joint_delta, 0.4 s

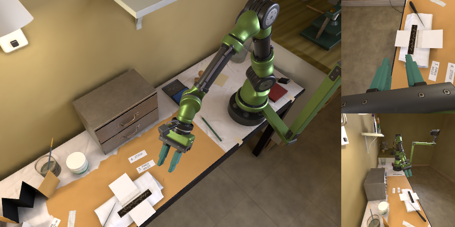R joints 7 14 24 118 42 16 114, 452 179 169, 53 42 -74, 58 -81 -5, 31. Camera 566 492 921, -22 -53 -82, -93 37 0

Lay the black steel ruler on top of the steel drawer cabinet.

R162668173364402426816500
